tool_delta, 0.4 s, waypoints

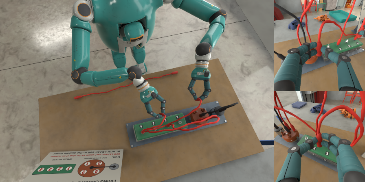R 122 737 152, 55 45 -70, -77 -2 -63, 8, tips 0 -13 144, 12 13 146, -12 12 146. L 313 728 233, -7 43 -90, -99 6 11, 8, tips 0 12 144, 12 -14 146, -12 -12 146. Base. Camera 951, 1 94 34, 100 -1 0

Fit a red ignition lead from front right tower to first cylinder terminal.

R502431580492525506492t500536475i500468482m500470483 L483478540509524491492t500465476i500532481m500531482 B500500500
